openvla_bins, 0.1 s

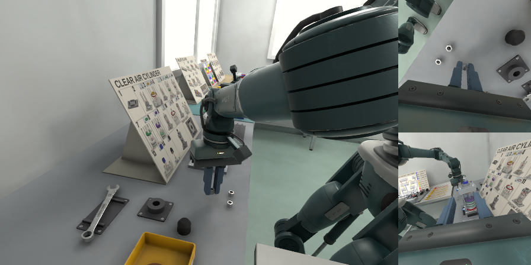R 114 -143 864, -32 33 -89, -95 -18 27, 40. L 31 134 550, -8 93 36, -96 3 -29, 12. Base. Camera 1143, 7 -93 -37

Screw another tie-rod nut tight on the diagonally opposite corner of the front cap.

128 128 128 128 128 128 94 130 107 127 130 97 117 0 128 128 128
